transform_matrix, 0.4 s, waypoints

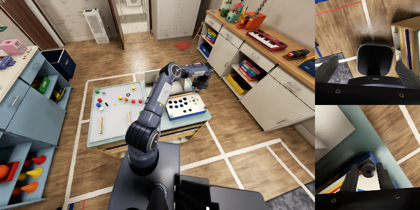R -276 -694 70, 0 0 -100, -98 19 0, 34. L 424 131 377, 0 0 -100, 0 -100 0, 110. Base. Head -83 57. Camera -21 -72 755, 7 -55 -83, -99 -12 0
right matrix: -0.194 -0.981 0.000 -0.276 -0.981 0.194 -0.002 -0.694 0.002 0.000 -1.000 0.070; gripper: 0.034
left matrix: 1.000 0.000 -0.001 0.424 0.000 -1.000 0.001 0.131 -0.001 -0.001 -1.000 0.377; gripper: 0.110
base: 0.000 0.000 0.000
head: -1.451 0.986

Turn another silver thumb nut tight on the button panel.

right matrix: 0.651 -0.759 0.001 -0.277 -0.759 -0.651 0.000 -0.693 0.000 0.000 -1.000 0.070
left matrix: 1.000 0.000 -0.001 0.424 0.000 -1.000 0.000 0.131 -0.001 0.000 -1.000 0.377
head: -1.449 0.986
